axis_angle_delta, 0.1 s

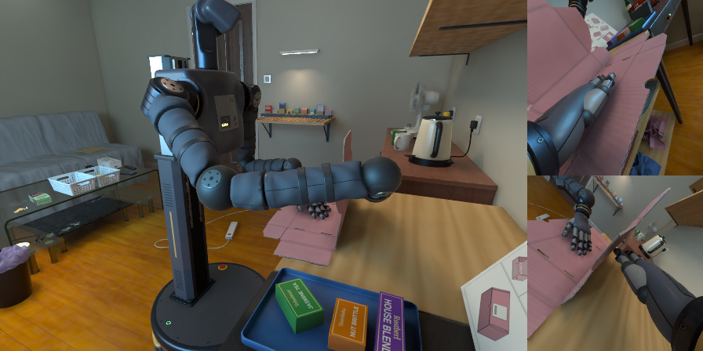R 593 -129 843, 3 31 -95, -18 94 30, 30, tips 57 103 75, 27 143 97, 4 153 102, -18 144 98, -40 123 85. L 389 45 707, 18 -28 -94, -67 66 -32, 30, tips 55 -104 74, 27 -143 97, 5 -155 100, -17 -146 96, -41 -126 82. Base. Camera 631 -799 1154, -41 86 -31, 91 43 -1

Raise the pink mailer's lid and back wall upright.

right position: -3.7 -0.3 0.2; rotation: -0.59 0.70 0.40 11.3; gripper: 2.9; thumb: -0.1 0.1 -0.2; index: 0.0 0.0 0.0; middle: 0.0 0.1 0.0; little: 0.0 0.0 0.0
left position: -0.2 0.1 -0.8; rotation: 0.55 0.80 -0.24 2.9; gripper: 1.6; thumb: 0.0 0.1 0.0; index: -0.1 0.2 0.1; middle: 0.1 0.7 0.8; ring: 0.0 0.8 0.8; little: 0.1 0.1 0.1
base: 0.0 0.0 0.0
